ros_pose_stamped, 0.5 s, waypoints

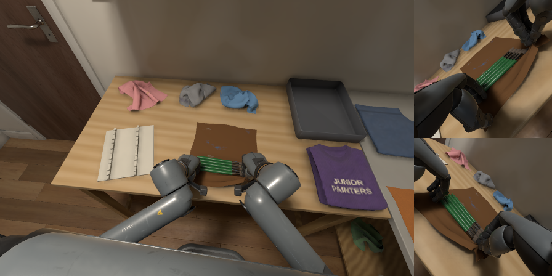R 404 -88 50, 1 -1 -100, 97 25 0, 0, tips 16 45 122, 24 50 125, 6 48 125, -13 48 121. L 383 99 20, -7 0 -100, -99 13 7, 34, tips 17 -21 123, 26 -72 125, 6 -72 125, -15 -72 121. Base. Head 8 55. Camera 121 10 650, 57 8 -82, 14 -99 0
right_pose: {position: {x: 0.4039, y: -0.0876, z: 0.0505}, orientation: {x: 0.612, y: 0.791, z: -0.003, w: 0.006}}
right_gripper: {position: 0.0000}
right_thumb: {thumb_x: 0.0156, thumb_y: 0.0452, thumb_z: 0.1224}
right_index: {index_x: 0.0238, index_y: 0.0505, index_z: 0.1249}
right_middle: {middle_x: 0.0056, middle_y: 0.0476, middle_z: 0.1248}
right_ring: {ring_x: -0.0126, ring_y: 0.0477, ring_z: 0.1206}
left_pose: {position: {x: 0.3826, y: 0.0989, z: 0.0200}, orientation: {x: 0.659, y: -0.751, z: -0.023, w: 0.025}}
left_gripper: {position: 0.0340}
left_thumb: {thumb_x: 0.0168, thumb_y: -0.0213, thumb_z: 0.1231}
left_index: {index_x: 0.0258, index_y: -0.0717, index_z: 0.1245}
left_middle: {middle_x: 0.0056, middle_y: -0.0720, middle_z: 0.1247}
left_ring: {ring_x: -0.0148, ring_y: -0.0721, ring_z: 0.1210}
base: {forward: 0.0000, left: 0.0000, turn_left: 0.000}
head: {pan: 0.139, tilt: 0.961}

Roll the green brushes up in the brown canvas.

right_thumb: {thumb_x: 0.0204, thumb_y: 0.0704, thumb_z: 0.1099}
right_index: {index_x: 0.0217, index_y: 0.0313, index_z: 0.1158}
right_middle: {middle_x: 0.0056, middle_y: 0.0398, middle_z: 0.1204}
right_ring: {ring_x: -0.0131, ring_y: 0.0475, ring_z: 0.1205}
left_pose: {position: {x: 0.3825, y: 0.0986, z: 0.0135}, orientation: {x: 0.659, y: -0.751, z: -0.022, w: 0.025}}
left_gripper: {position: 0.0343}
left_thumb: {thumb_x: 0.0169, thumb_y: -0.0214, thumb_z: 0.1231}
left_index: {index_x: 0.0258, index_y: -0.0712, index_z: 0.1245}
left_middle: {middle_x: 0.0056, middle_y: -0.0714, middle_z: 0.1250}
left_ring: {ring_x: -0.0143, ring_y: -0.0718, ring_z: 0.1213}
